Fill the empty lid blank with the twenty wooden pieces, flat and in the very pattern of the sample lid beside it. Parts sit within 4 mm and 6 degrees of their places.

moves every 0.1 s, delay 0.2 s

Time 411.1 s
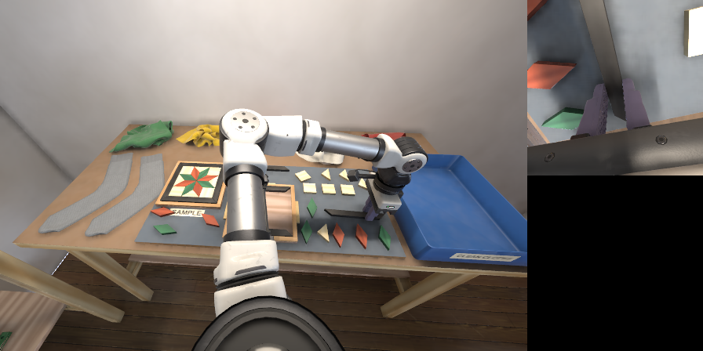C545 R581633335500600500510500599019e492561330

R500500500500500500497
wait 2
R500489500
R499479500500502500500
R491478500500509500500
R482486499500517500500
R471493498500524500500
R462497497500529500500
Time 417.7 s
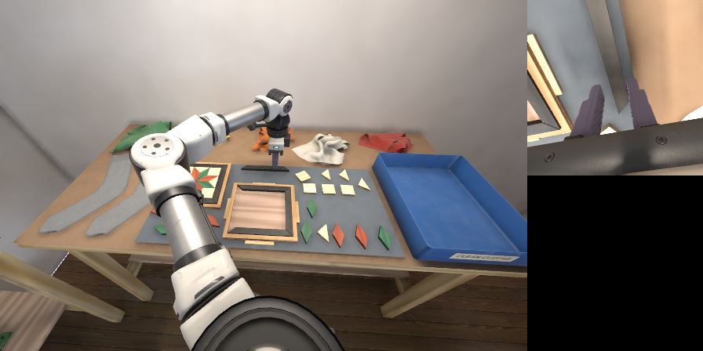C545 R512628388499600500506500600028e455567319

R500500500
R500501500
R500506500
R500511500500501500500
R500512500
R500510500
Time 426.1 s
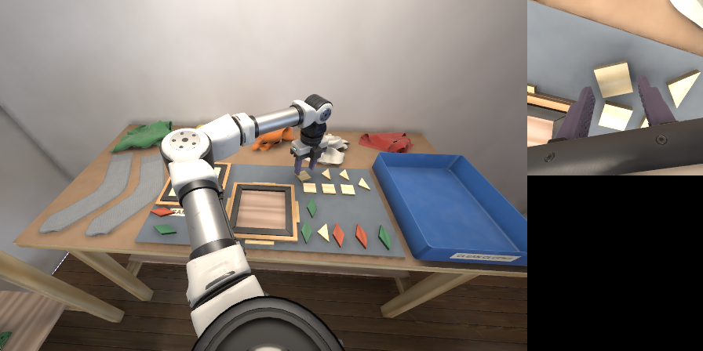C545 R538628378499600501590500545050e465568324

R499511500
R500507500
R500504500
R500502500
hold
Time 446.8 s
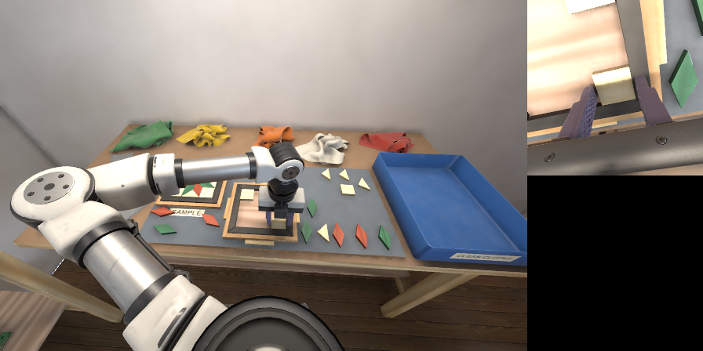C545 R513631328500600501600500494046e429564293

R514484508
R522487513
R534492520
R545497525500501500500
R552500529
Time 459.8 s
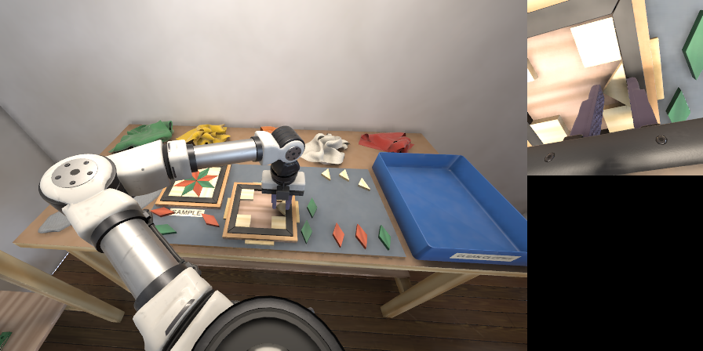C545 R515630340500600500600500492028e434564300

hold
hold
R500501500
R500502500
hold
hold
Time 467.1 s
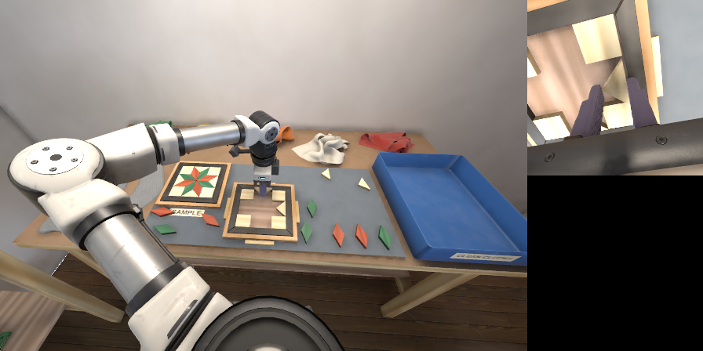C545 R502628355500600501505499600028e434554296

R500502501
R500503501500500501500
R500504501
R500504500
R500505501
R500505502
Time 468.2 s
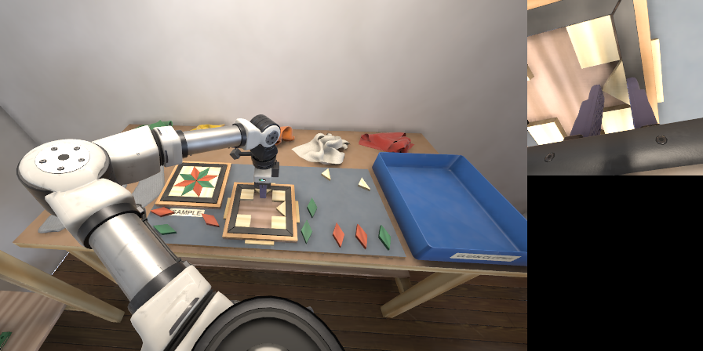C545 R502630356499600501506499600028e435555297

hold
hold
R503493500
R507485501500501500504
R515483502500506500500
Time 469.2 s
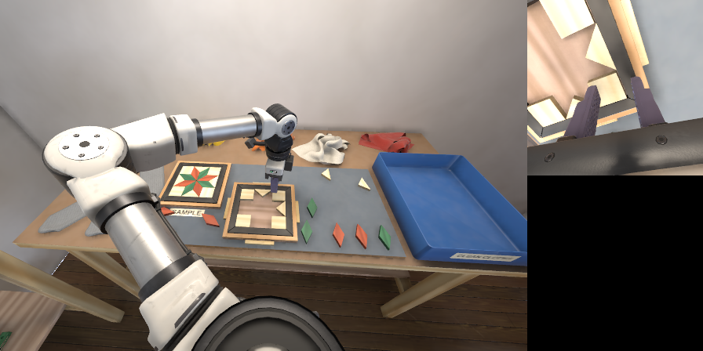C545 R517624358500600501530499595037e444554306

R557500508500524500500
R557500508500523500500
R557500508500523500500
R557501508500523500500
R557500508500524500500
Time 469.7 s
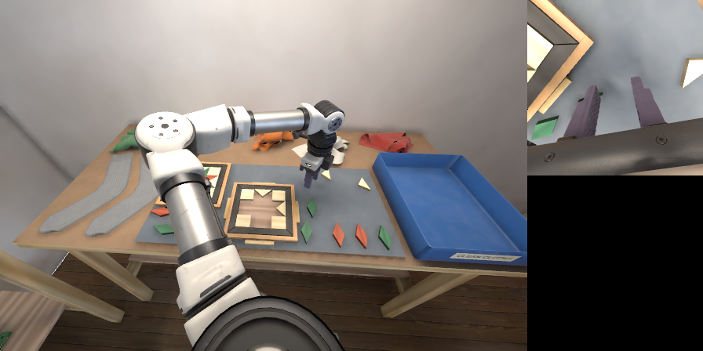C545 R546624362500600500567500575037e466557322

R557500508500524500500
R556501507501523500500
R554501507501523499500
R547502506500522499500
R538505505500520500500
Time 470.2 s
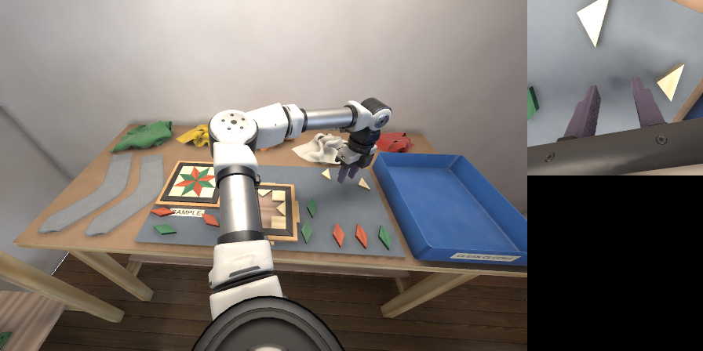C545 R578624366500600500593500536037e493562331

R525507504501514500500
R514507502501509500500
R506505501
R502502500500502499500
R500500501
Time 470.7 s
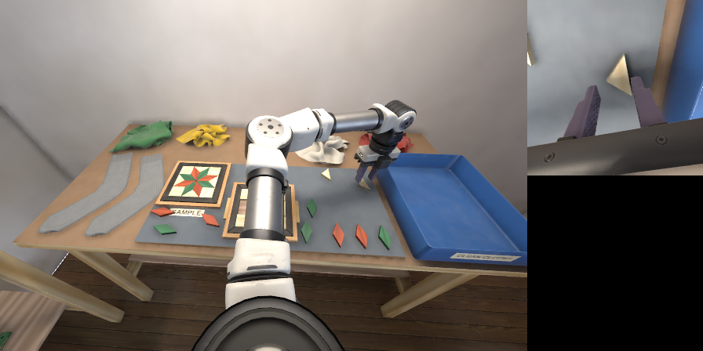C545 R588627367500600500598500518037e505566332

hold
R500501500
R500506500
R500511500
R500513500
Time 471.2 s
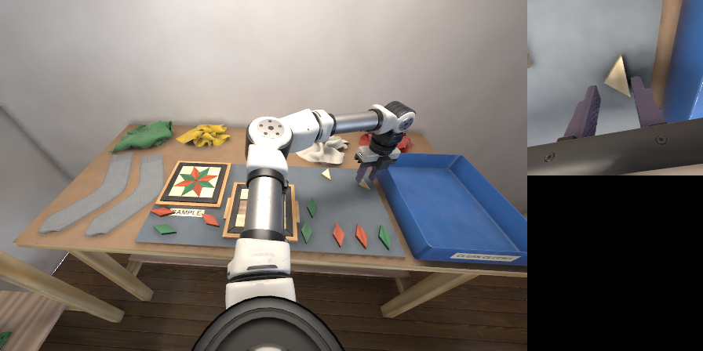C545 R588628367500600500598499517037e504566332

R500512500
R500508500
R500504500
R500502500
R500501500500500500489
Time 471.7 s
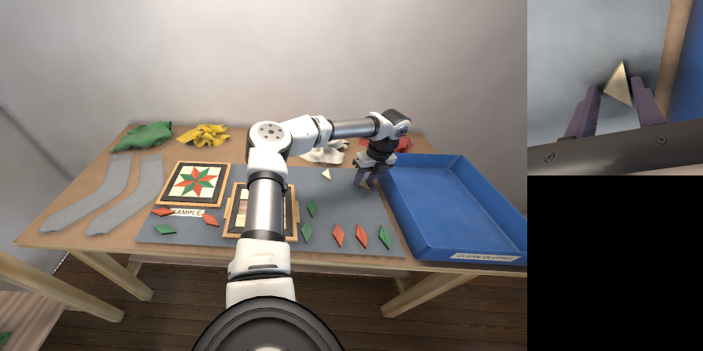C545 R588633367500600500598500517037e505569332

hold
hold
hold
hold
hold
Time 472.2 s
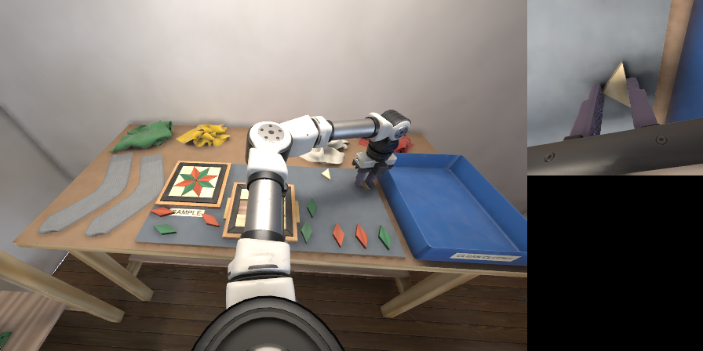C545 R588633367500600500598500517028e505569332

R500500500500500500497
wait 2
R500489500
R499480500500498500500
R492479498500490500500
R483487496500481500500
R472493493500473500500
R464497491500469500500
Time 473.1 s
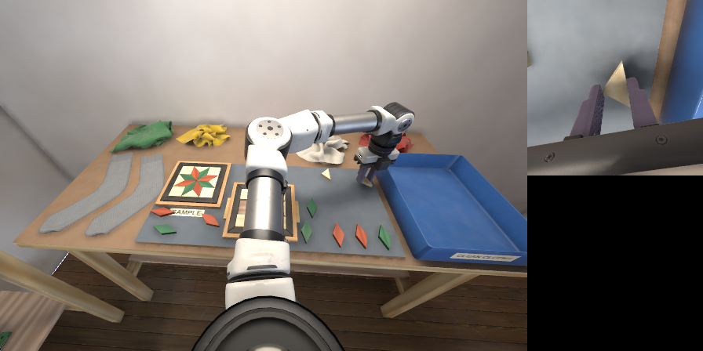C545 R586626366500600500596500526028e501565332

R459499489500467500500
R457500489500466500500
R456500489499466500500
R456500489499466500500e459486485
R456500488499466500500
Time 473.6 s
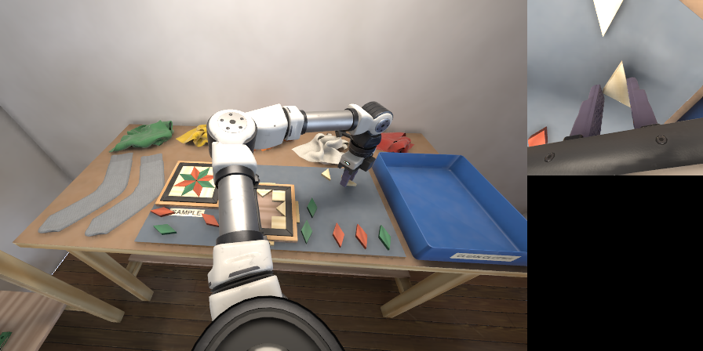C545 R566625362500600501567499575028e480559328

R456499488500466500500
R456500489500466500500
R456500489499467500500
R456500489499467500500e462503478
R456499489500466500500e462505476
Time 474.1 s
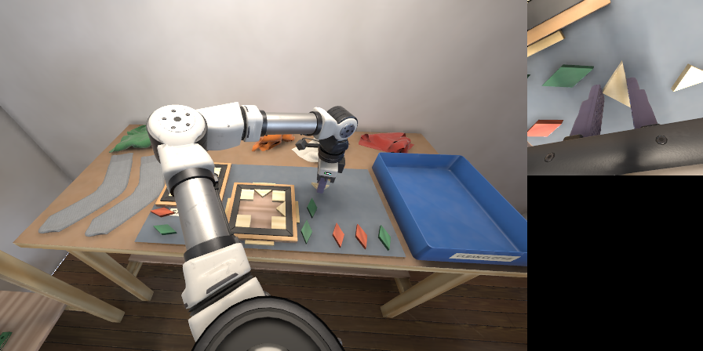C545 R541626355500600500506500600028e460553317

R457500489500466500500
R457500489500466500500
R457500489499466500500e468500470
R456499489499466500500e468508470
R456500489500467500500e471505468
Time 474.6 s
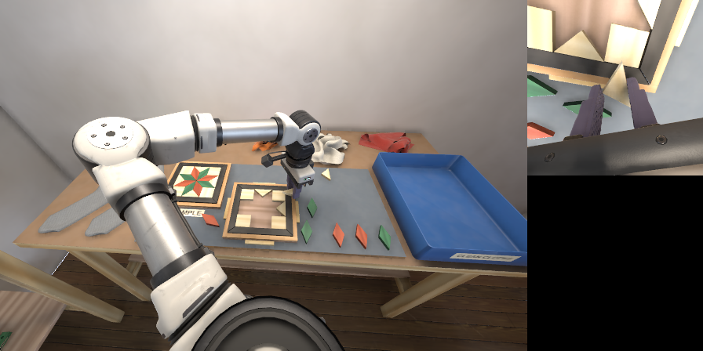C545 R520625350500600501452500588028e441552303

R456500489500467500500
R457500490500467500500
R459500490499467500500
R465502491499468500500e482507472
R472504493500471500500e484514478
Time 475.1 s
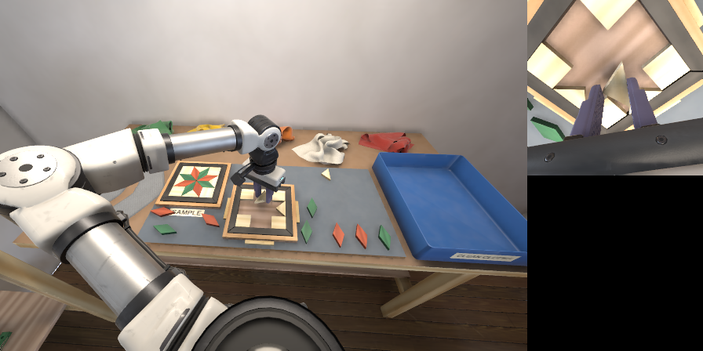C545 R497625345501600500411500545028e428552285

R481507495500479501500e490511487
R488508497500487501500e496503493
R496505499500494500500
R499502500500498500500
hold
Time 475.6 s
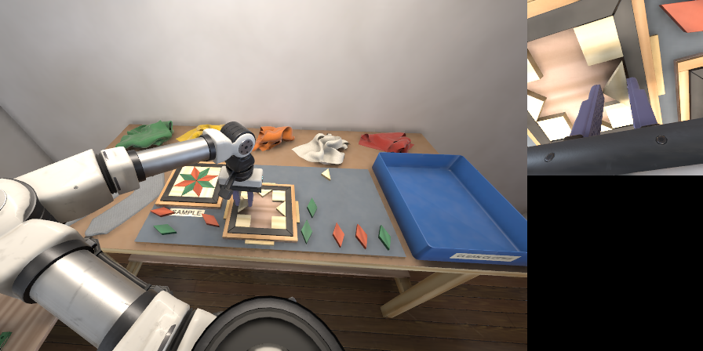C545 R486628342500600500400500507028e423556278

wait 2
R500501500
R500503500
R500504500
R500505500
R499504500500499500500
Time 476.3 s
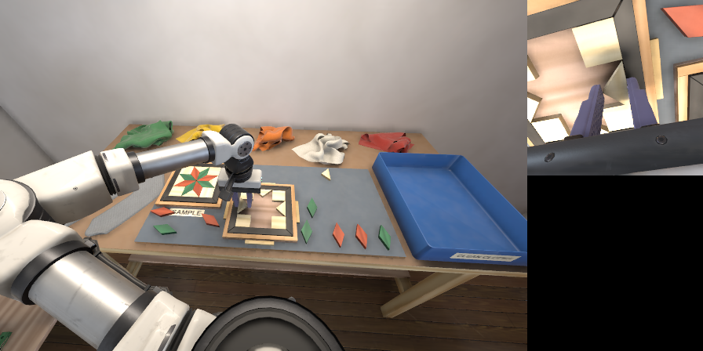C545 R486629342500600500400500507028e423556279

R499503500
hold
hold
hold
R500500500500500500505
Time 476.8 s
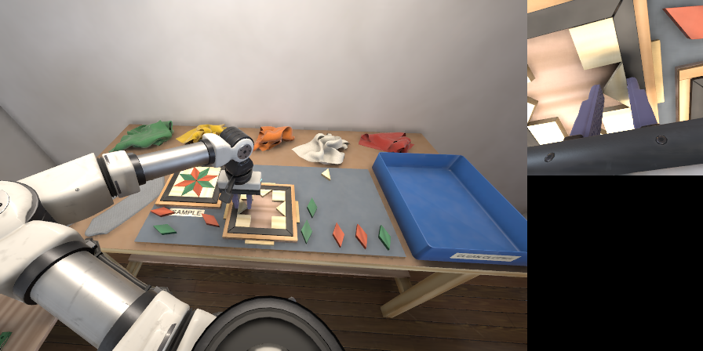C545 R486630342500600500400500506028e423557279

hold
hold
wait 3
R502493502
R506485504499500500504
R514483508
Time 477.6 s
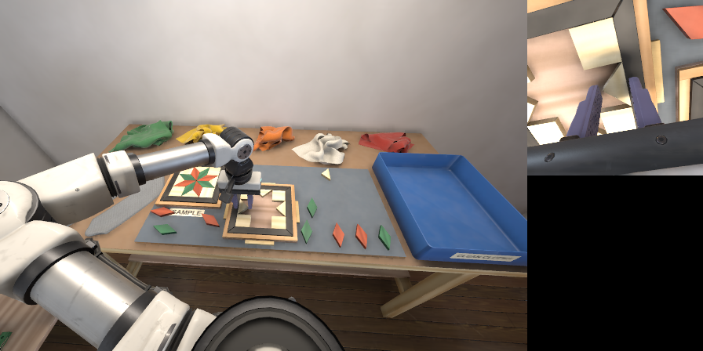C545 R486629342500600500400500506033e423556279

R523487512
R534493518
R544498523
R552500527501501500500
R555500529
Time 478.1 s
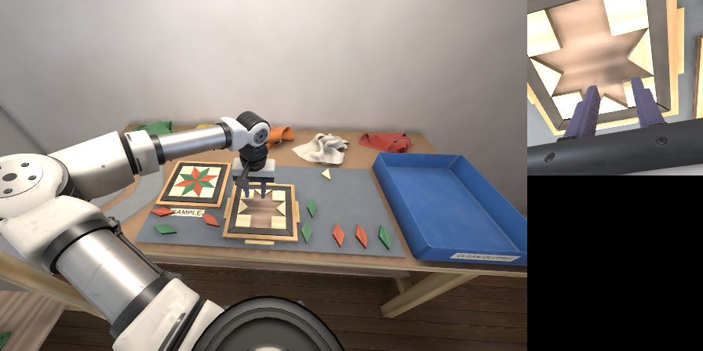C545 R500624350500600499400500506037e432553292

R556500529
R556501529500500500500
R556501530
R556501530
R555500529
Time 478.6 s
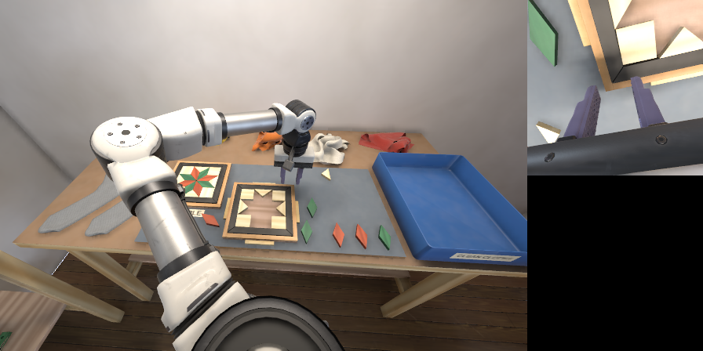C545 R533624366500600499400500507037e455555315

R552501528
R545503524
R537506520501501500500
R524507514
R514508508
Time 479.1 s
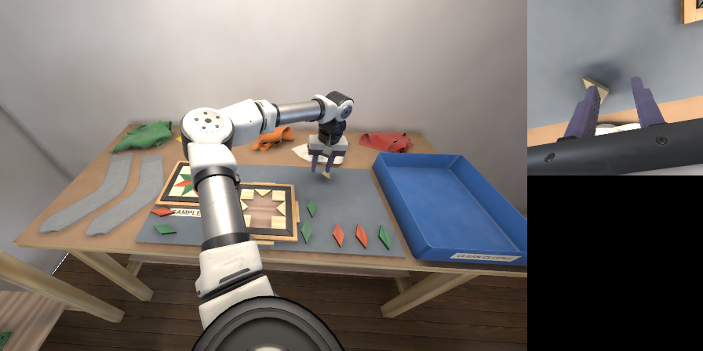C545 R556625378500600500400500508037e480559328

R506505504
hold
hold
hold
R500506501
R500511503
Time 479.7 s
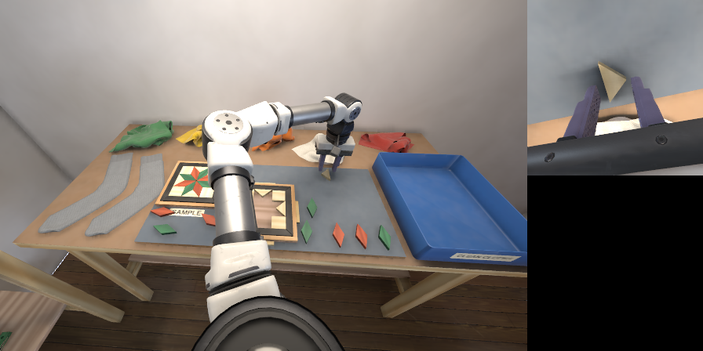C545 R559627380500600500400500508037e484561329

R500513502
R500510501
R501507500
R501504500
hold
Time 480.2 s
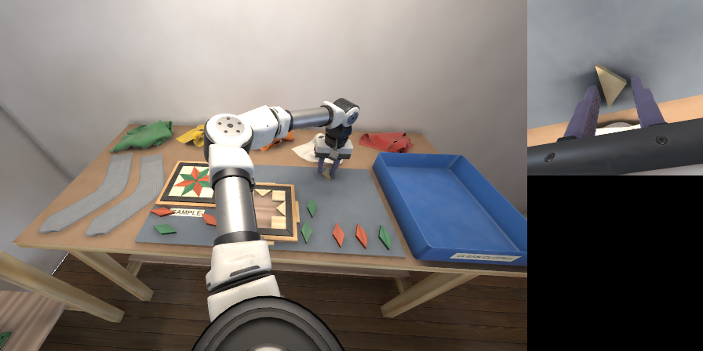C545 R559632381500600500400500508037e485564330

R500501500
R500500500500500499489
hold
R500500500
hold
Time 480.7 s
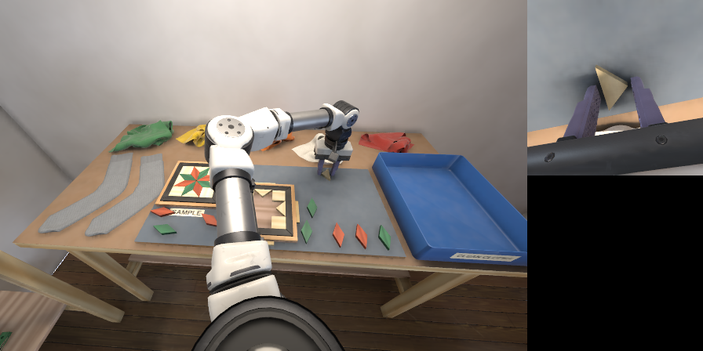C545 R559632381501600500400501508035e484564330

hold
R500500500500500500497
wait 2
R500490500
R498480499500501500500
R491480493500508500500
R482488484500517501500
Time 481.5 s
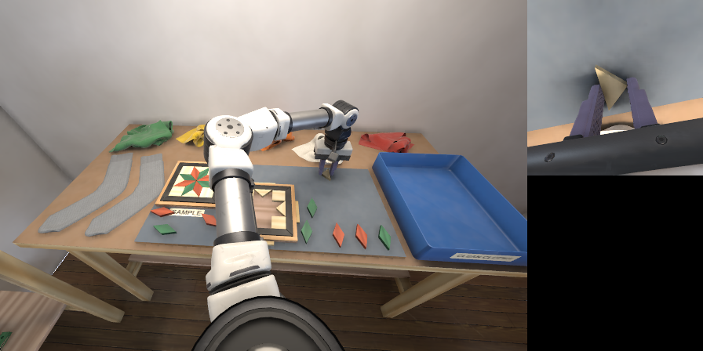C545 R559630380501600500400501508028e484562329

R471494474500525500500
R462497466500530500500
R456499461500531500500
R454499459500531500500e448499473
R454499458499531500500e449502470
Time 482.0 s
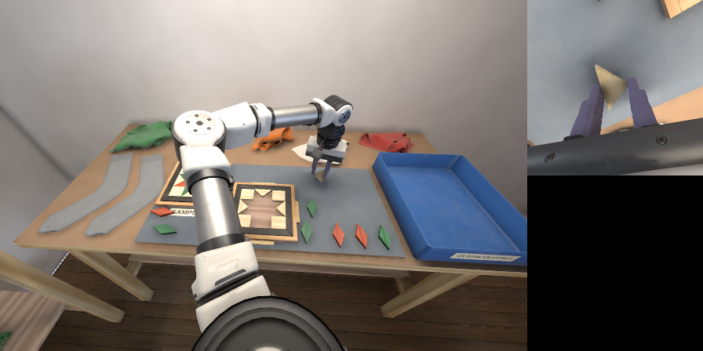C545 R543625366501600501413500549028e465558322

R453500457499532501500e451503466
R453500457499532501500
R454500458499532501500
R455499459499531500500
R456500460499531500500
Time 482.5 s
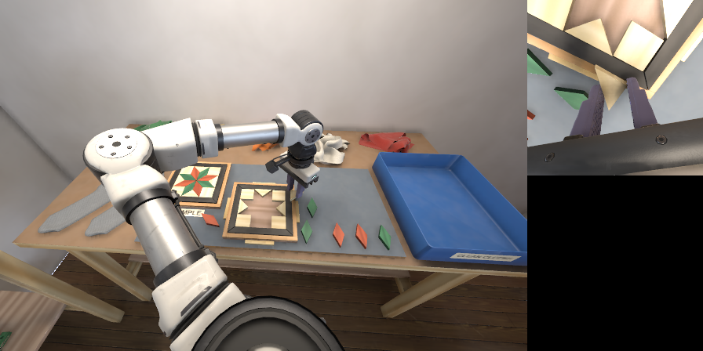C545 R521625347500600501448499586028e439559303

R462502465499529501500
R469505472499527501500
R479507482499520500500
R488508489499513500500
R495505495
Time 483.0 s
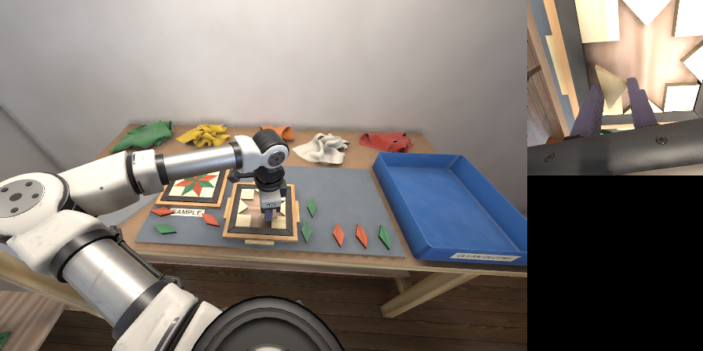C545 R502626329500600500498500600025e423563283

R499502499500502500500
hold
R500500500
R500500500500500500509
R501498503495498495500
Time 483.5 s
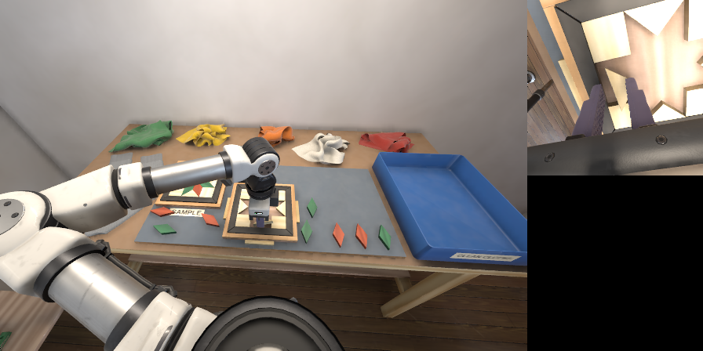C545 R500628328500600500506500600025e422564281

R501496507489495489500
R501494509485493485500
R502494509485492485500
R502495506489495490500
R501498503
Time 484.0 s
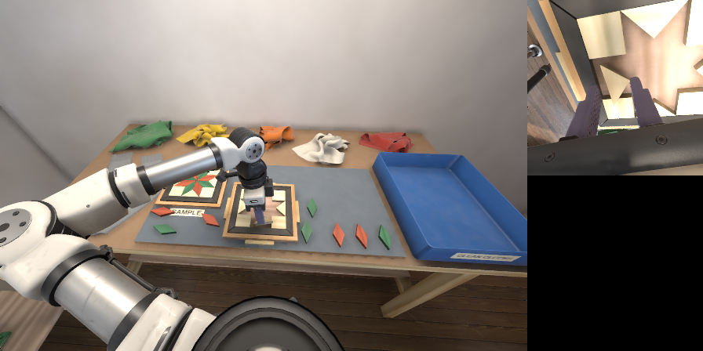C545 R500626331519597483499518598034e421571281

hold
hold
R501506498
R503511497
R504513497
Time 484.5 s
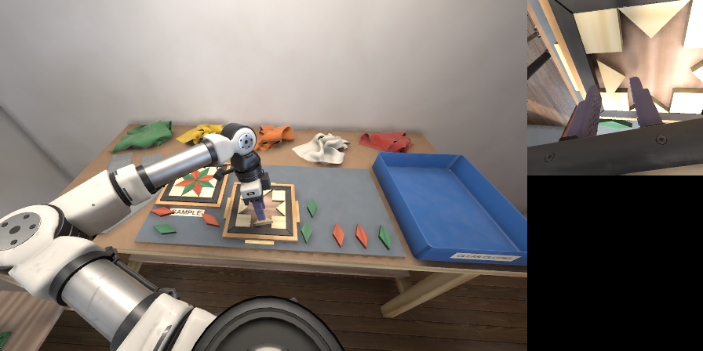C545 R501627331523595479498522597034e421573282

R503510498
R502507499
R501504499
hold
R500501500
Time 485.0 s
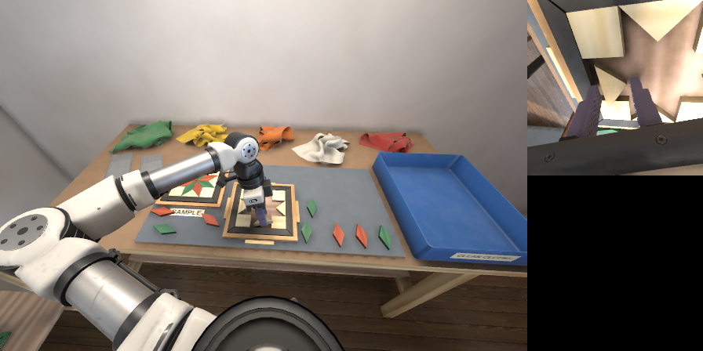C545 R502631330523595479498522598034e421575282

R500501500501500500491
hold
R500500500500500500500
hold
hold
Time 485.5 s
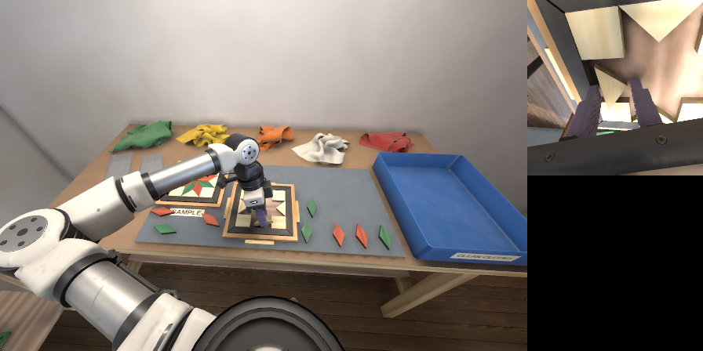C545 R502631330522595480498521598029e421575282

hold
R500489500
R499480500501500501500
R498483498505502504500
R498493496508504507500
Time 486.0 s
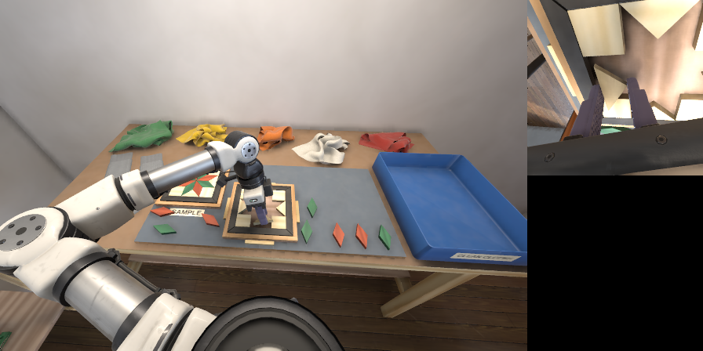C545 R502626330521596481498520598028e421573282

R497501495511505510500
R496505494512505511500
R497507495510504509500
R499507497506502506500
R500505499
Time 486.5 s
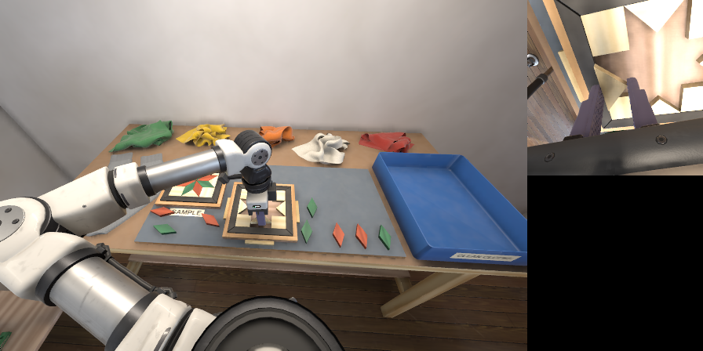C545 R500627328505600496504504600028e421566280

hold
hold
hold
R500502500
R500504500500501500500
R500505500
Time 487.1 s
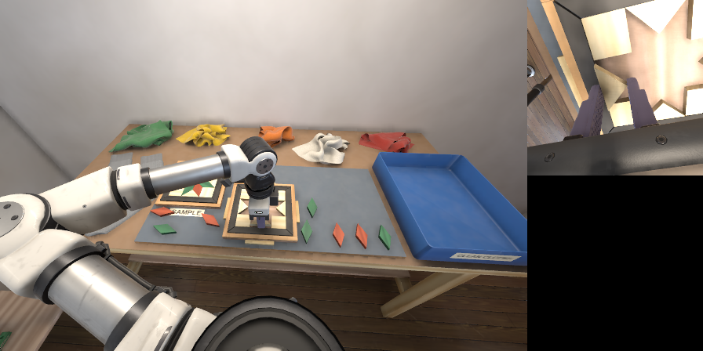C545 R500628327503600498504502600028e422565281

R500505499
R500503498
R500502498
hold
R500501499500500500505
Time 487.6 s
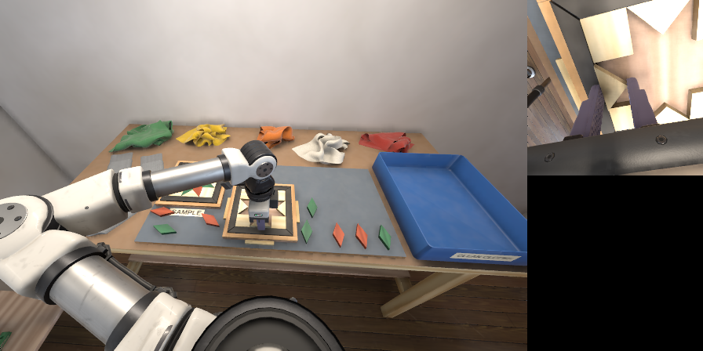C545 R500630327503600498505502600028e422566281

hold
hold
hold
hold
hold
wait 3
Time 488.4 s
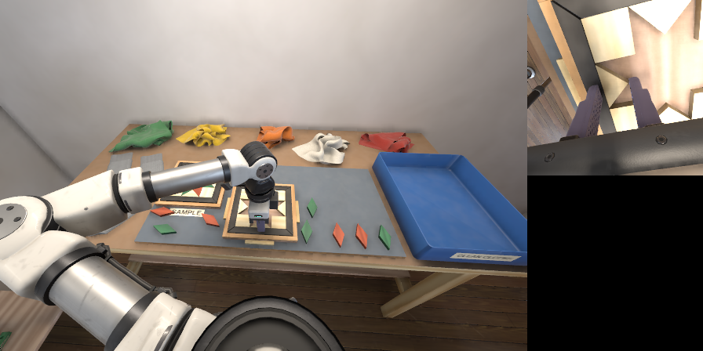C545 R500631327503600498505502600033e422566281

hold
R497492501
R493485501500500500504
R485485502500502501500
R476490503501504501500
R463495505501505501500
R453498506501505501500
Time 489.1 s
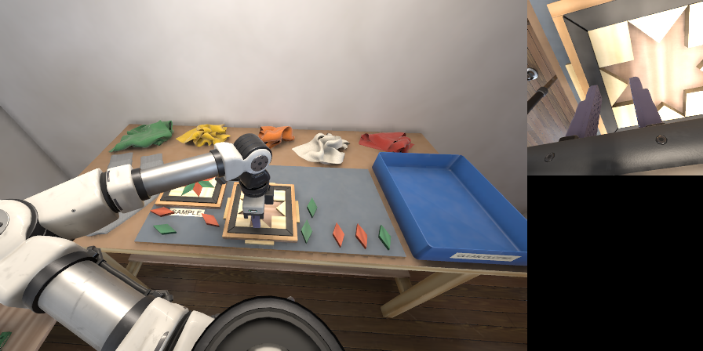C545 R494625327502600498508501600037e420564275

R447500507500505501500
R447501507500506501500
R453503506501506502500
R462505505501505502500
R474507503501504501500
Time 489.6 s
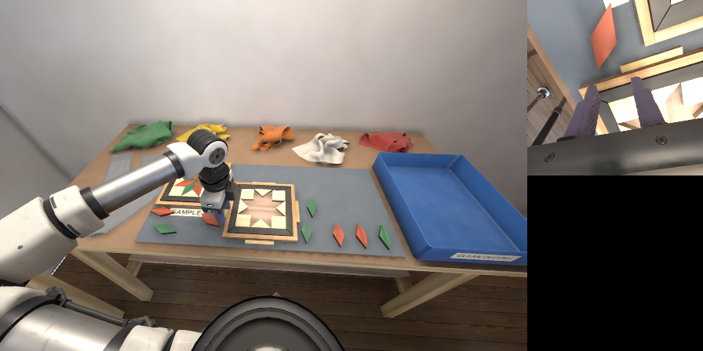C545 R469625331501600500518500598037e414567258

R485507502500502501500
R494505501500501501500
hold
hold
hold
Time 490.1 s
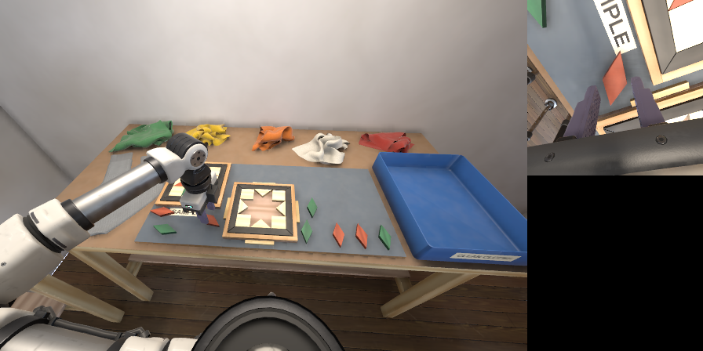C545 R461628332500600500522500598037e414569255

R500505500
R501511500
R501513500
R500511499
R500507500
R500504500
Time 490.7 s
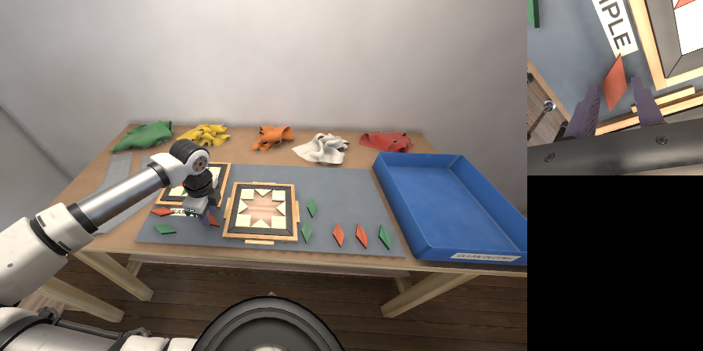C545 R461632332500600500522500598037e413571255

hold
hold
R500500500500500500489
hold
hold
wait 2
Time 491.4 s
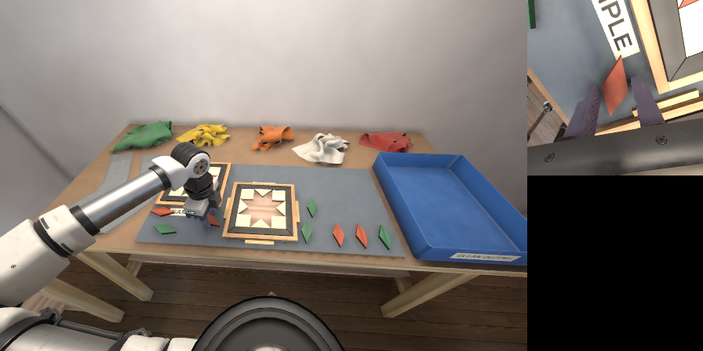C545 R461634332500600500522500598032e413572255

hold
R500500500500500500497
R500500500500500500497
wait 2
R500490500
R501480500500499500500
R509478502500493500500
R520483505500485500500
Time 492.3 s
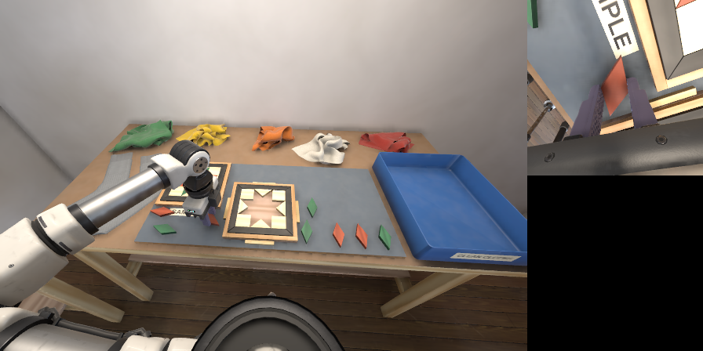C545 R462628332500600500520500598029e413569255

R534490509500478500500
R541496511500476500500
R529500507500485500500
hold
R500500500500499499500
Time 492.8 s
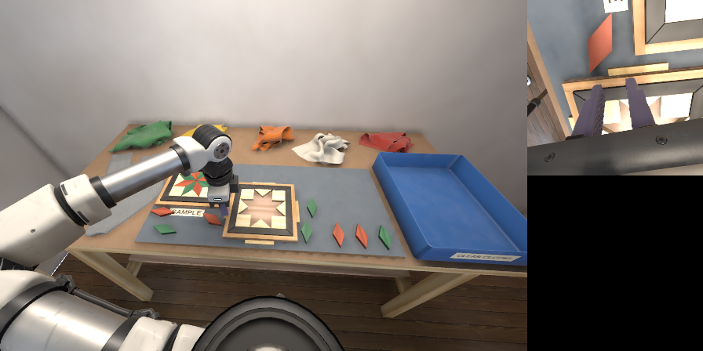C545 R477625335499600500490500599026e417564268

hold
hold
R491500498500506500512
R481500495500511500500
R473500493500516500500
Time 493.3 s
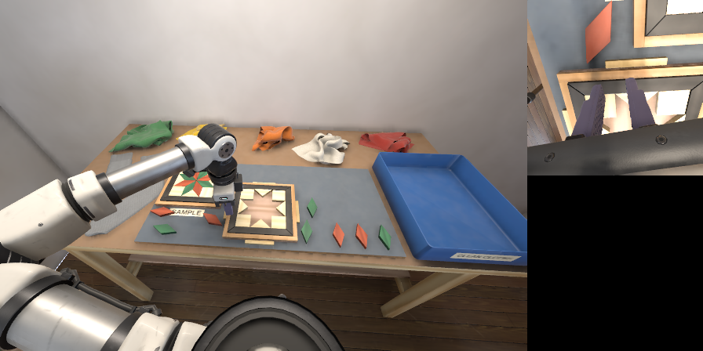C545 R475625335500600500492500600026e417564267

R470501493500517500500
R476506494500514500500
R486510496500509500500
R494508499500505500500
R498503500
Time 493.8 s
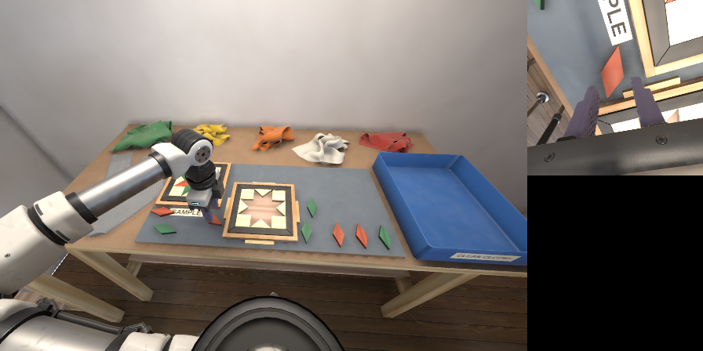C545 R463627332500600500516500599038e414568256

hold
hold
R501506500
R501512500499500500500
R500514500
R500511500
